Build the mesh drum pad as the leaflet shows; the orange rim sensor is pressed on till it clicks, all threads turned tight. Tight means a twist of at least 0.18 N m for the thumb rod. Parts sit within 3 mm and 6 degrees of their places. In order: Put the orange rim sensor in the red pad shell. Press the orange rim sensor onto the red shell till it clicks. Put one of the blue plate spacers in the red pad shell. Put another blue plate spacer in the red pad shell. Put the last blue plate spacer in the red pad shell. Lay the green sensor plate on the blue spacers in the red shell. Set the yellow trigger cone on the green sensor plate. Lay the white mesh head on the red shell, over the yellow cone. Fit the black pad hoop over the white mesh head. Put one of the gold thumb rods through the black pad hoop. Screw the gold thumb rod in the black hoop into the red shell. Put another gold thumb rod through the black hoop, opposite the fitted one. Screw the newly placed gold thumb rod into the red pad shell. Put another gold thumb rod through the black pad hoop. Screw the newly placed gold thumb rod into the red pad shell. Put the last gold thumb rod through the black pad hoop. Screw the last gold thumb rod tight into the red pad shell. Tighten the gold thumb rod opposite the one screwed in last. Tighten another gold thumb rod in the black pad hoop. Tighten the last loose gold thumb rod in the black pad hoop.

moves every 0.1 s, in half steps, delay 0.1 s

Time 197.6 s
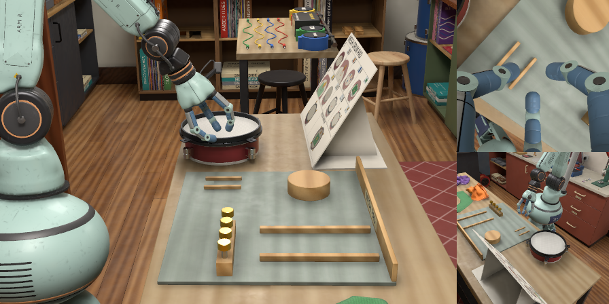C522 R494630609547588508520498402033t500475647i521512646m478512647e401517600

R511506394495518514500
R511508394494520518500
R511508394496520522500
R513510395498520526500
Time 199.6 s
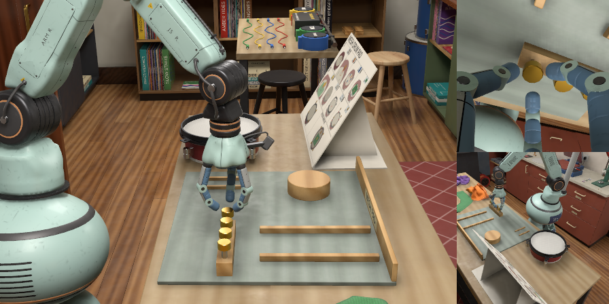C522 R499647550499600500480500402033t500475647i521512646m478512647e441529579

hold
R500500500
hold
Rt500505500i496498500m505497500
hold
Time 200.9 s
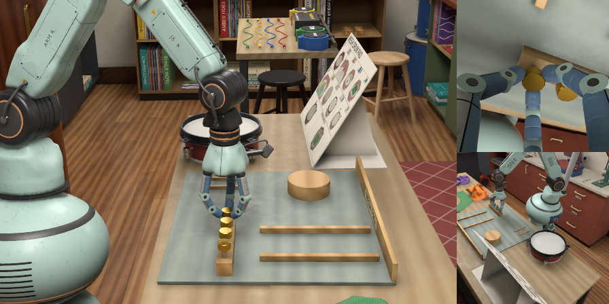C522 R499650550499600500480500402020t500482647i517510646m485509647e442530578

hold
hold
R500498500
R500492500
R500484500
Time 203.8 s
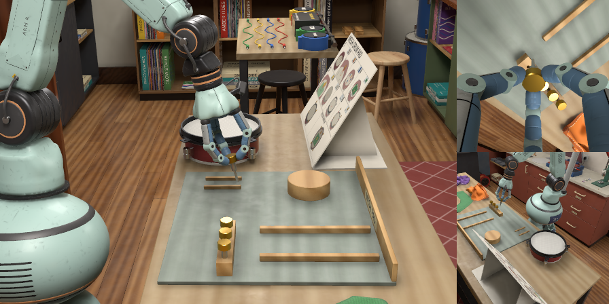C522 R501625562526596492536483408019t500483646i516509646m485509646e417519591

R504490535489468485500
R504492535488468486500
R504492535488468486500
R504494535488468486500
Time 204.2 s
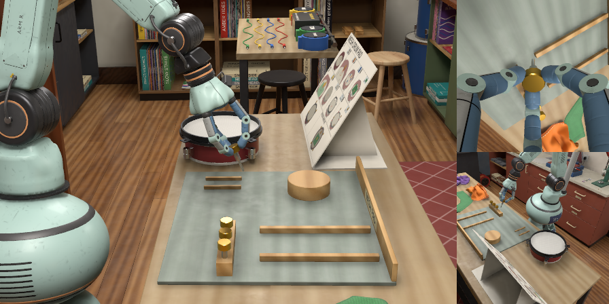C522 R502623570539592492554470422019t500483646i516509646m485508646e410517594

R503494537488468486500
R504494538487468488500
R505496541485468489500
R505496541485468489500
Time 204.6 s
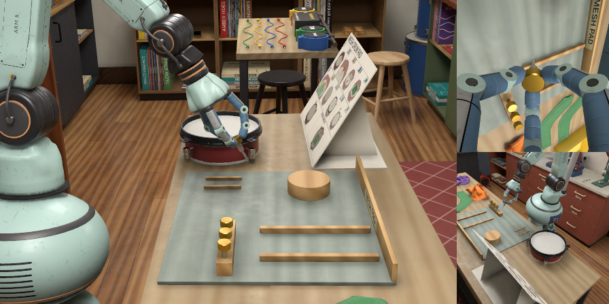C522 R503622578549587494568457440019t500483646i516509646m485508646e405517596

R505496541485468489500
R505496541485468489500
R506496542484468491500
R505496544485466494500i482490489m518490489
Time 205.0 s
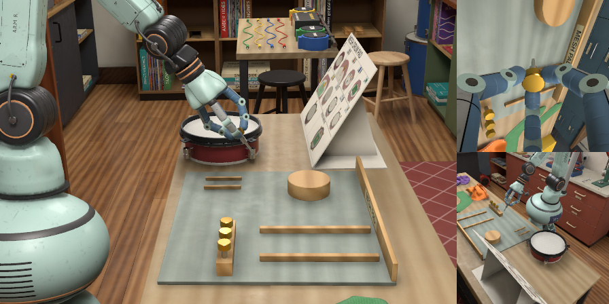C522 R505621587557582497576446463019t500483646i516509646m485508646e402517598

R507498545484466495500
R507498545484466495500
R507498545485466497500
R507498545486466499500
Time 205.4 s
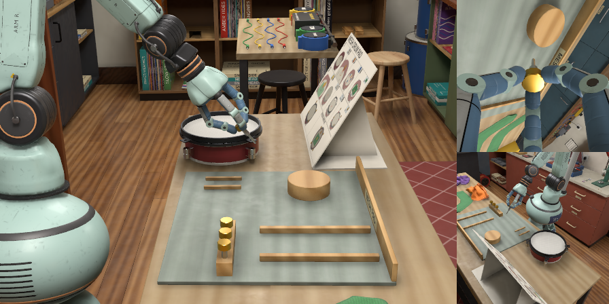C522 R506621597561579503579440489019t500483646i516509646m485508646e401517599

R508498546484466501500
R508498546483468503500
R508498546483466503500
R507500545485466504500
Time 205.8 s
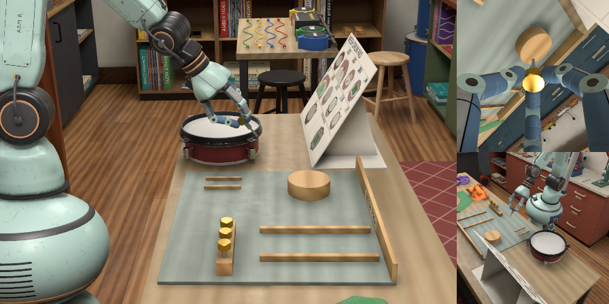C522 R508621606559581507579441517019t500483646i516509646m485508646e402517599

R508500546484466505500
R508500543484468508500
R508502543484468508500
R508502543486468509500
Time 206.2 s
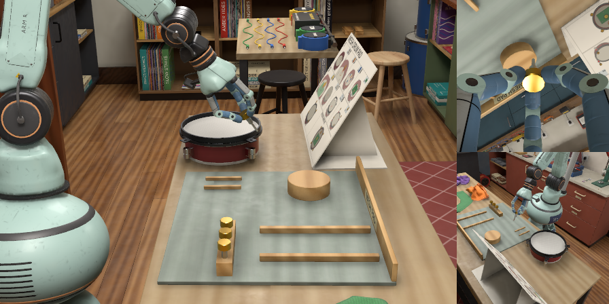C522 R509621616553584511574448543019t500483646i516509646m485508646e406518601

R508502540486468509500
R509502539485468511500
R509504539486468512500
R507504538486468512500
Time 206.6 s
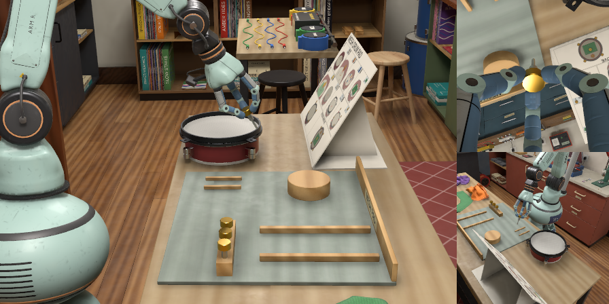C522 R510621624543589512564460565019t500483646i516509646m485508646e411519603

R507506538488468513500
R507506535488470513500
R507506535487468515500
R507506535487468515500
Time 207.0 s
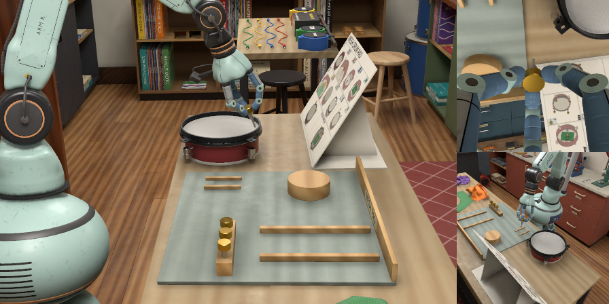C522 R511623632531594512550474582019t500483646i516509646m485508646e418522606

R508508533488468513500i483489489
R508508533489468515500
R507510530489468515500
R506510529489468515500
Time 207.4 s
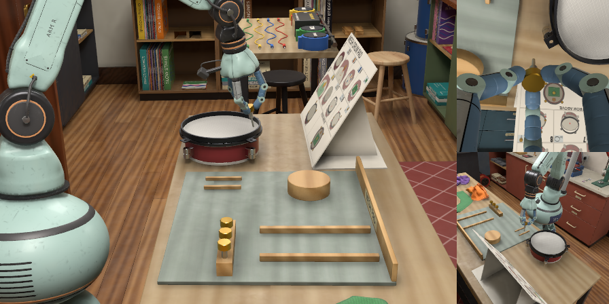C522 R512624639518598508531486594019t500482646i516509646m485509646e426525609

R505512526491468516500
R507514525492466514500
R506516522493466512500
R503518520493468512500
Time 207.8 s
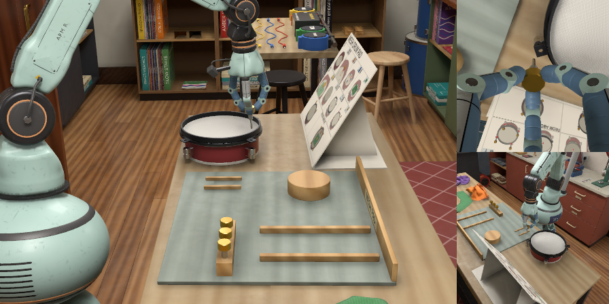C522 R513627645506600504507496600019t500482646i516509645m485509646e434531614

R503516512496474509500
R502512507498480506500
R500504503498488503500
hold
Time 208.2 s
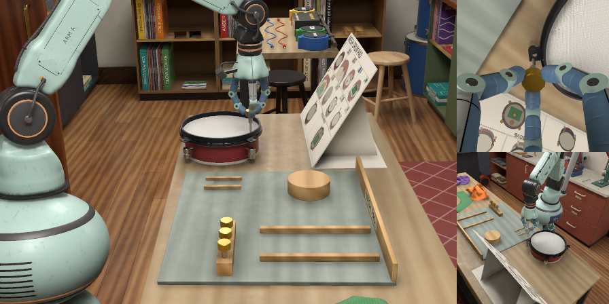C522 R514630647499600501489499599019t500482646i516509645m485509646e440535616

hold
R500510503500502497500
R498520506498502496500
R498524506i482490490
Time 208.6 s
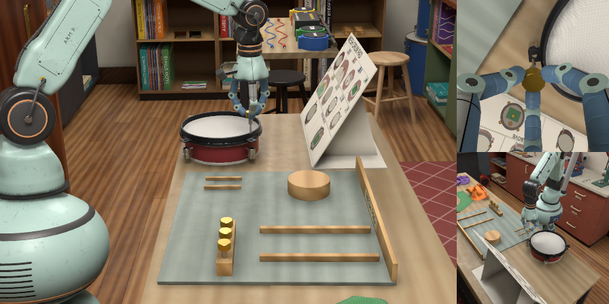C522 R514632647500600500489500599019t500482646i516509645m485509646e440536617

R499522504500502497500
R500520500
R501516498
R501514496
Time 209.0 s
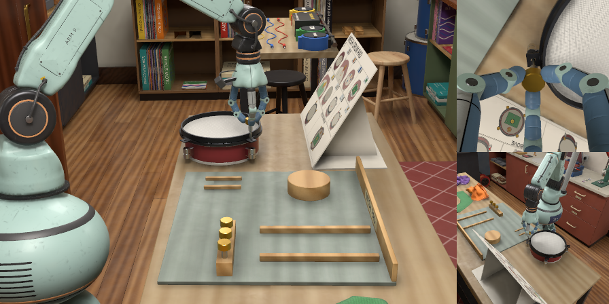C522 R513636648501600500490500599019t500482646i516509646m485509646e441537618

R502512494
R502512497
R500512500
R499512502
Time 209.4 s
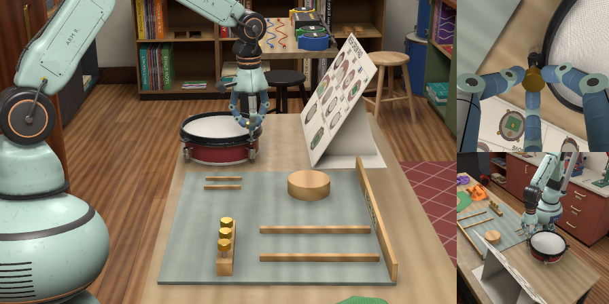C522 R514639647501600500490500599019t500482646i516509646m485509646e442538618

R500508500
R500504500
hold
hold
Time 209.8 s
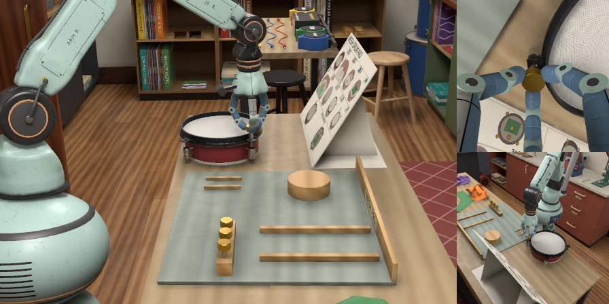C522 R514641648501600500490500599019t500482646i516509646m485509646e442538619

R500498497
R500496497i482491490m517489490
R498494496
R498492496
hold
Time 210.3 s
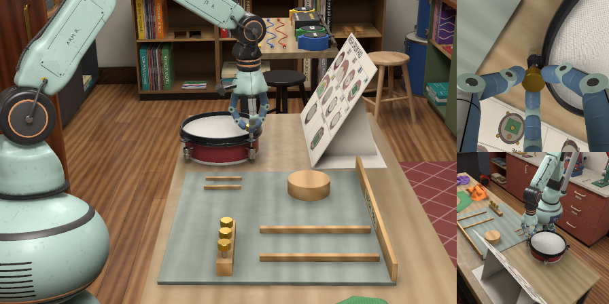C522 R514640647501600500490500599019t500482646i516509646m485508646e442538618

R500498500
R500502503
R502506504
R502506504
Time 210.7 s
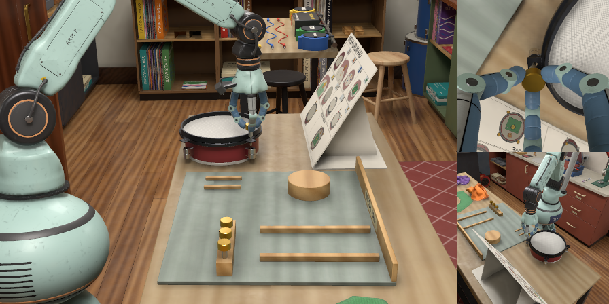C522 R513639647501600500490500600019t500482646i516509646m485508646e442538618

R502504501
R500502500
hold
hold
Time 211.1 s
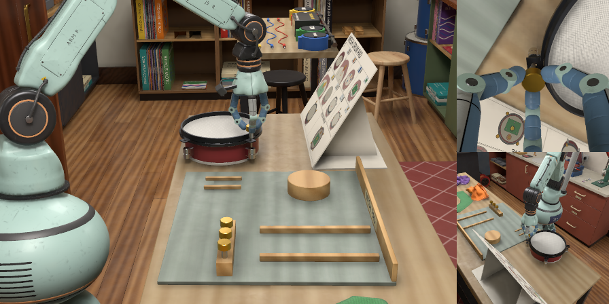C522 R514641648501600500490500599019t500482646i516509646m485508646e442538619

hold
R498500499
R498502499
hold
R500504500
R500504500
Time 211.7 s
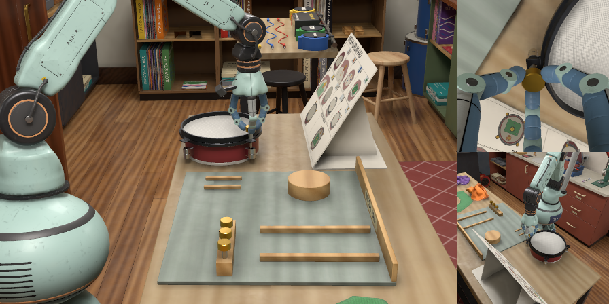C522 R513641647501600500490500599019t500482646i516509646m485508646e442538619

R500504500
R500500500
hold
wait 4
R500500500500542500500i483490491m517490490
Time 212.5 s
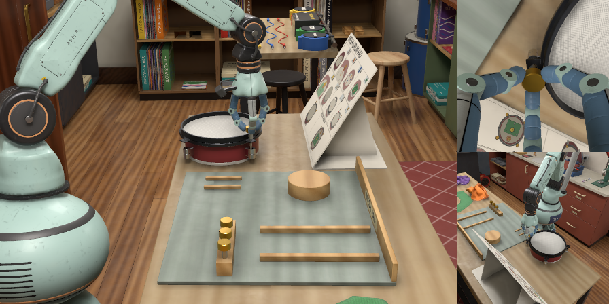C522 R514641647501600500490500599019t500483646i516509646m485508646e442538619

R500500500500584500500t501513494i484490491m516490491
R500500500500600500500t501512494i485491492m515490491
R500500500503602500500
R500500500503602500500t501511495i485492492m514491492
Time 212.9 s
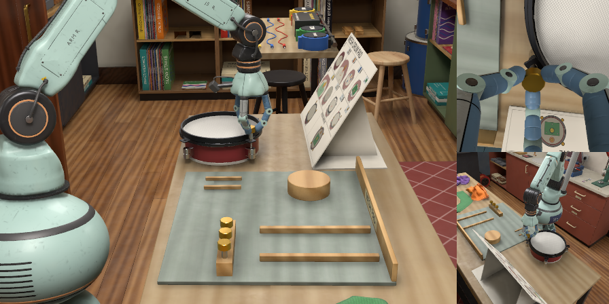C522 R514641647501600499547500588019t500482646i516509646m485508646e442538619

R498500499502602501500t501511495i486491493
R497500500502602501500
R498500499501602498500t501511495
R498500499501602498500
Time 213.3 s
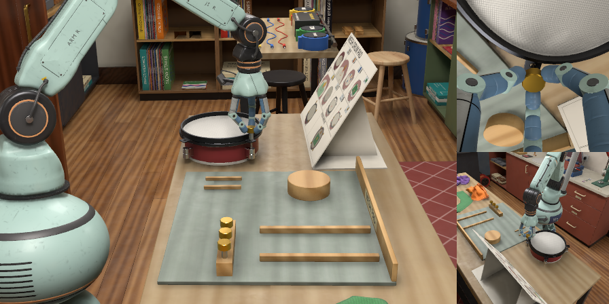C522 R514641647501600499595500531020t500483646i516509646m485509646e443539619

R500500500503604500500t501510495i485492492m513490492
R500500500503600500500t501510495
R500500500500602500500
R500500500500602500500
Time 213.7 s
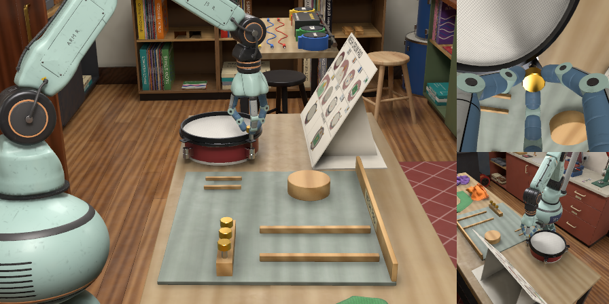C522 R514641647501600499590499457020t500482646i517509646m485509646e442538619

R500500500503604500500
R498498499503602500500
R498498499501600498500
R500500500500602500500
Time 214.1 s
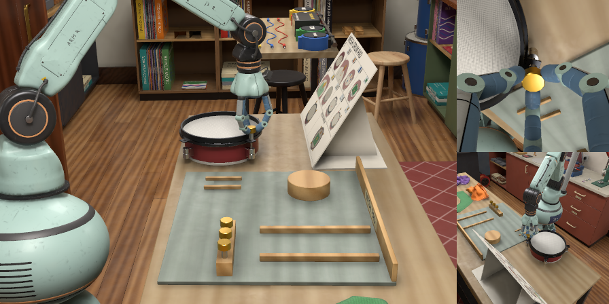C522 R513641647501600500535499406020t500482646i517508646m485508646e443538619

R500498500501602498500
R500498500501602498500
R498500499503602500500
R500498497503602500500
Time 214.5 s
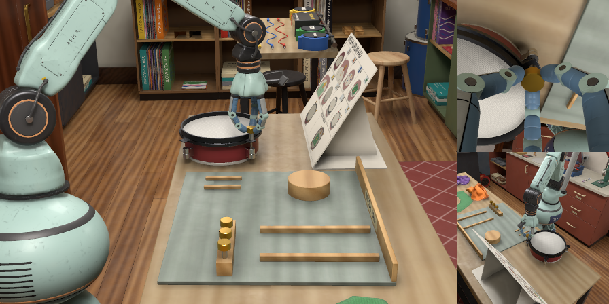C522 R513641648501600499460500408020t500482646i517508646m485508646e442538619

R500498497500594500500
R500498500500558500500t501512495i486494493m513492493
R500498500500522500500
hold
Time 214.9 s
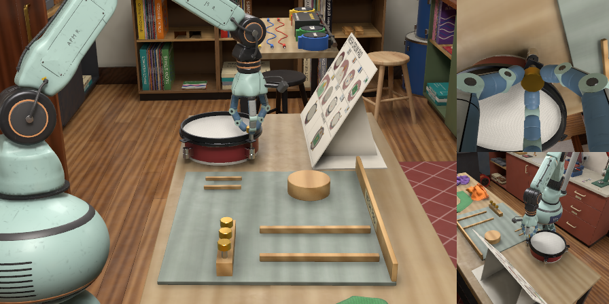C522 R513641648501600499418500442020t500481646i516508646m485508646e442538619

hold
R500500497500496500500t501509496i490495495m510494495
R500500497500488500500t500503499i496498499m503498499
R498498499500450500500t500499500i501500500m499501500
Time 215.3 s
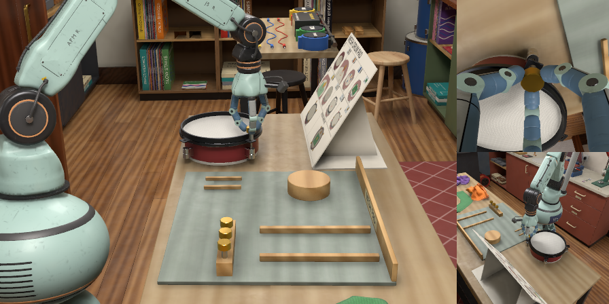C522 R514641648501600499419500441020t500481646i516509646m484507646e442538619

R498500499497412500500t500497500i503501500m498502500
R500500500497394500500t500497500i504502500m497502500
R500500500499392502500i503501500
R500500500499388502500m498502500
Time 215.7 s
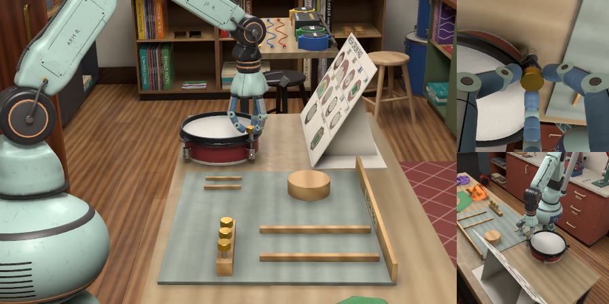C522 R513641647501600499470499405027t500478647i519510646m482509646e442538619

R500500500500388500500t500499500i501501500m498502500
R500500500498388499500
R500500500497390500500m499502500
R500500500499390502500
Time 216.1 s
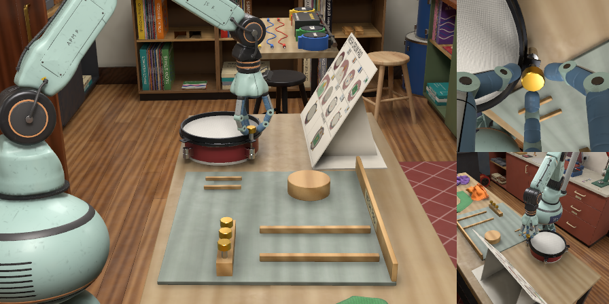C522 R513641647501600499551498414030t500477647i520511646m479511647e442538619

R500500500499390502500
R500500500498392499500
R500500500498390499500
R500500500499390502500
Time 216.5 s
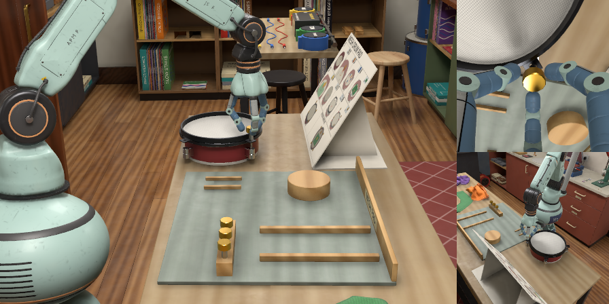C522 R513641647502600499598498479031t500477647i520511646m479512647e442538619

R500500500499390502500
R500500500497388500500
R500500500497390500500
R500500500499392502500
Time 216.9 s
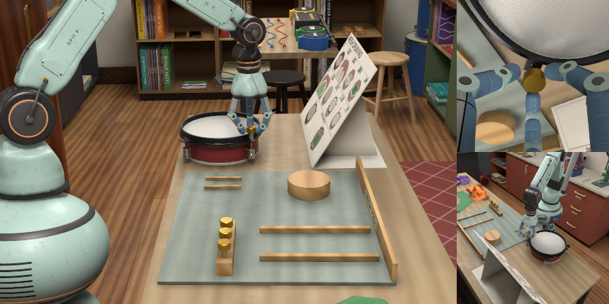C522 R513641647501600499582500558031t500477647i520511646m479512647e442538619

R500500500499390502500
R500500500498388499500
R500500500498388499500
R500500500497390500500
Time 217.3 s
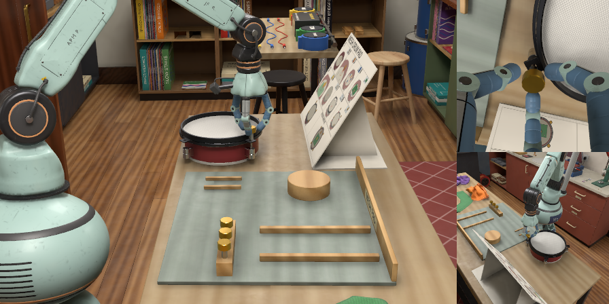C522 R513641647501600499513500599031t500477647i520511646m479512647e442538619

R500500500497392500500
R500500500499388502500
R500500500499390502500
R500500500498388499500
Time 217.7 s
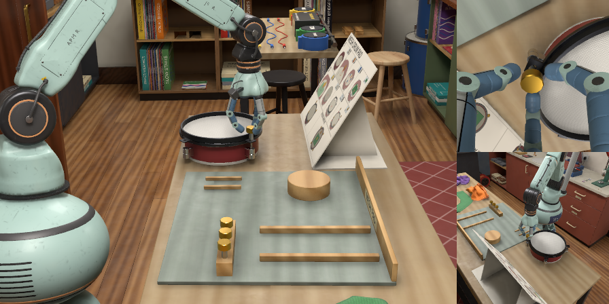C522 R513641647501600499436501577031t500477647i520511646m479512647e442538619

R500500500498390499500
R500500500497390500500
R500500500499400502500
R500500500500436500500
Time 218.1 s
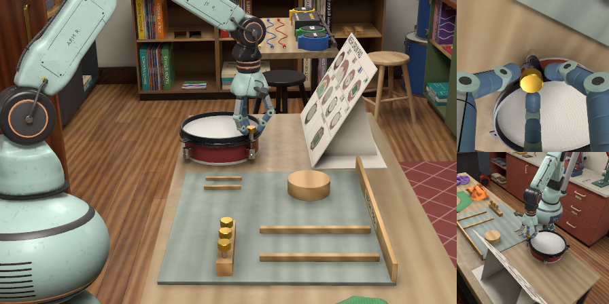C522 R513641647501600499400501506031t500477647i520511646m479512647e442538619

R500500500500476500500
hold
hold
R500502500500504500500t500505500i496498500m504497500
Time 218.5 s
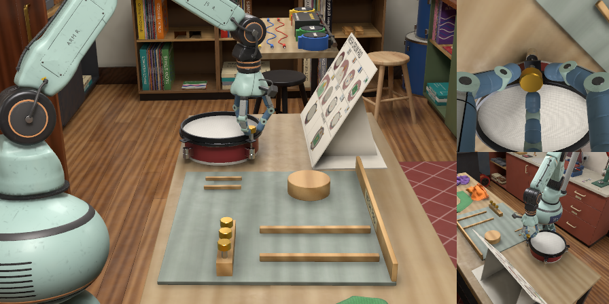C522 R513641647501600499401501487031t500477647i520511646m479512647e443538619

R500504500500514500500
R500504500500550500500t500505500m504497500
R500502500501588498500t500502499i499500500m501500499
R500500500501608498500t500505497i496498498m505497497
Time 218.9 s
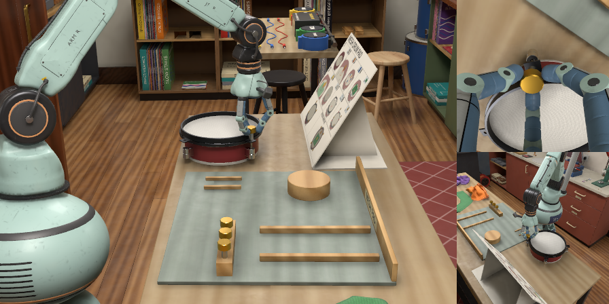C522 R514642647501600499401501513024t500480647i517510646m482510647e443539619

R498500499503610500500t500509495i490495495m511494494
R498500499503610500500t500512495i487492493m514491493
R500498500502610501500
R500498500502612501500i489493494m513491493
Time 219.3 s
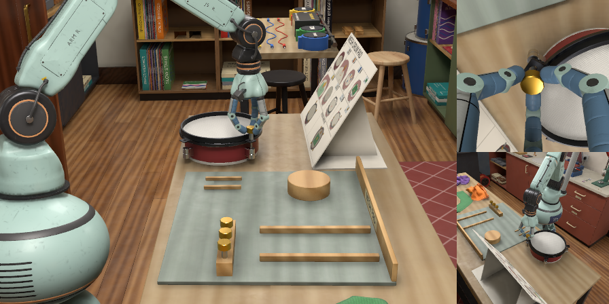C522 R514642647501600499442501582020t500482646i515509645m484510646e443538619

R498498499501610498500
R498498499501610498500
R498498499502610501500
R500498497502610501500
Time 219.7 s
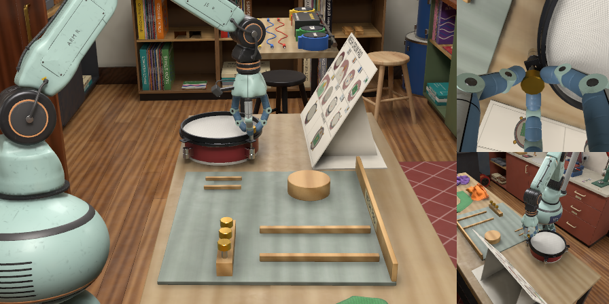C522 R513642648501600499521501598020t500482646i515509645m484510646e442538619

R500498497503610500500
R498498499503610500500
R498498499503610500500
R498498499501612498500t500509496i487493493m512489493
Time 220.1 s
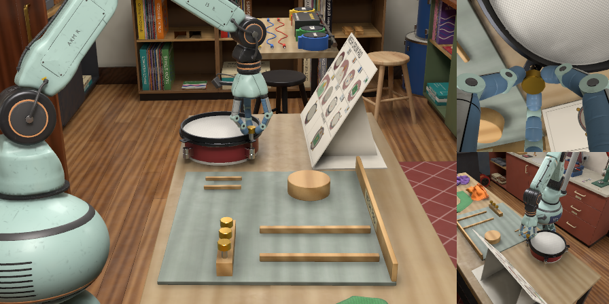C522 R513642648501600499586500551020t500483646i516509645m485511646e443539619

R500498497500610500500
R500498497502612501500
R500498497503610500500
R498498499501610498500
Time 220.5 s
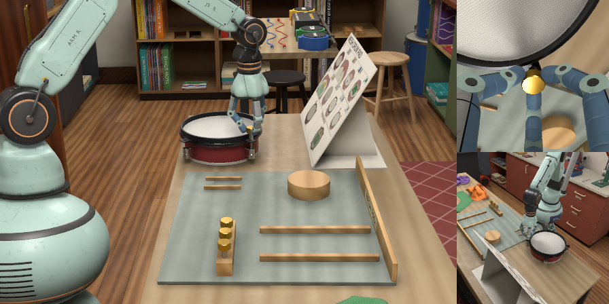C522 R514642648500600499596499472020t500482646i516509645m485510646e443539619

R498498499501610498500
R498498499501612498500
R498498499503612500500
R498498499503610500500
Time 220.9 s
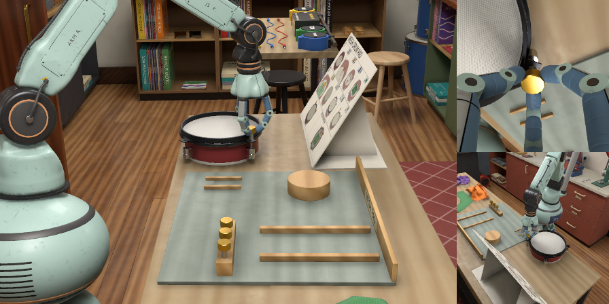C522 R514642648501600499544499410020t500482646i516509645m485510646e443539619

R498498499500612500500
R498498499500610500500t500510495i486494493m510490493
R498498499501610498500
R498498499501608498500
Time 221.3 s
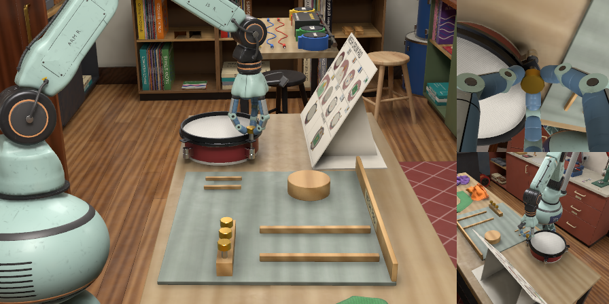C522 R514642647501600499464499407020t500481646i516509645m484509646e443539619

R498498499503602500500
R497498500502566501500
R497496500500524500500
Ri488495494
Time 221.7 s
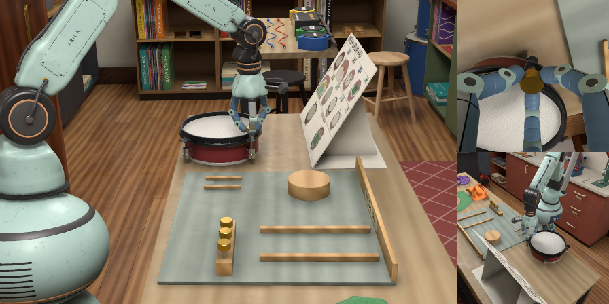C522 R514642647501600500418500443020t500481646i515509645m484508645e443539619

hold
Rt500508496i491496495m509494495
R500498500500496500500t500503499i497499499m503498499
R499498502500486500500t500499500i501501500m499501500
R497496500499448502500t500497500i503502500m497501500
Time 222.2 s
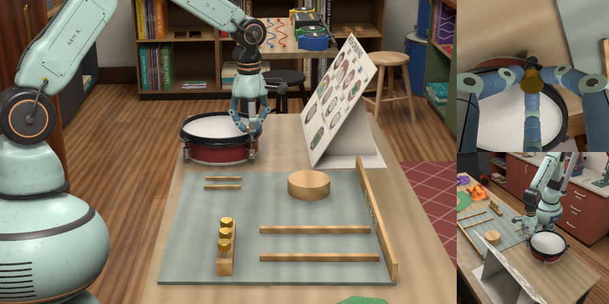C522 R514642647501600499418501443021t500481646i515509645m483509646e443539619

R498498499497410500500t500497500m498501500
R500500500498392499500
R500500500500390500500
R500500500499390502500i501500500m499501500
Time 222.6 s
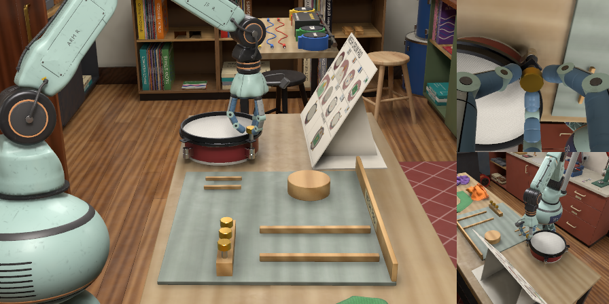C522 R513642647501600499461500408027t500477646i518511645m481510646e442538619

R500500500497390500500
R500500500497390500500
R500500500499388502500t500499500i501501501
R500500500499390502500
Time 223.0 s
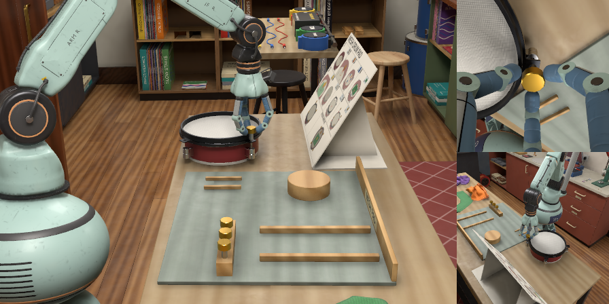C522 R513642647501600499541498409028t500477646i519511645m481510646e443538619

R500500500500388500500
R500500500500390500500i501500500m499501501
R500500500497392500500
R500500500497390500500i501500500
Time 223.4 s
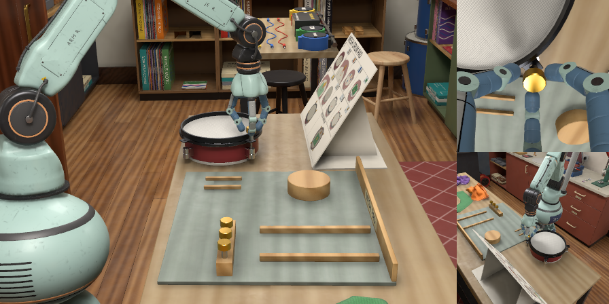C522 R513642647501600500595499469030t500476646i520512646m480511646e443538619

R500500500499388502500
R500500500499390502500m500501500
R500500500498390499500
R500500500498390499500
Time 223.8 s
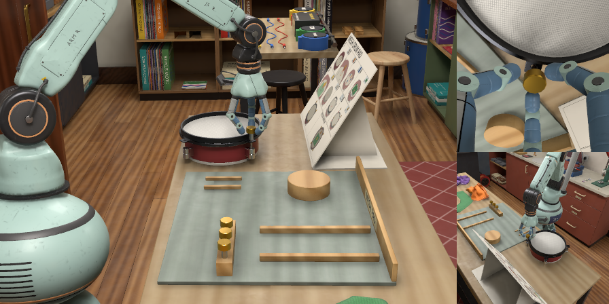C522 R513642647501600499587500549031t500476646i520512646m479511647e443539619

R500500500497390500500
R500500500499388502500
R500500500499388502500
R500500500497390500500
